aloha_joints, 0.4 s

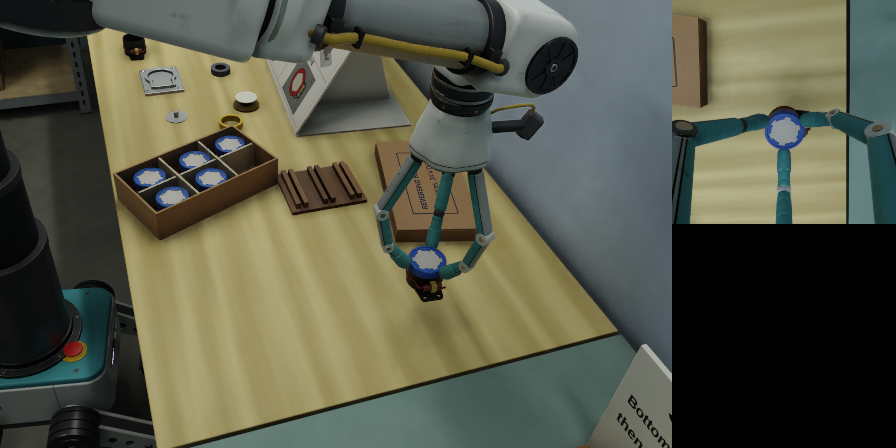R joints 79 52 -97 67 -91 72 -48, 597 -366 91, 0 0 -100, -45 -89 0, 38, tips 0 -25 199, 23 13 199, -22 13 199. Torso joints 460. Base. Camera 370 -902 624, 16 74 -66, 98 -16 6
[1.375, 0.910, -1.697, 1.176, -1.580, 1.258, -0.830, 0.22, 0.000, -0.025, 0.199, 0.023, 0.013, 0.199, -0.022, 0.013, 0.199, 0.460, 0.000, 0.000, 0.000]

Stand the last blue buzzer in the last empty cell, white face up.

[1.398, 0.926, -1.724, 1.519, -1.665, 1.270, -0.114, 0.13, 0.000, -0.012, 0.195, 0.005, 0.002, 0.194, -0.005, 0.003, 0.194, 0.460, 0.000, 0.000, 0.000]
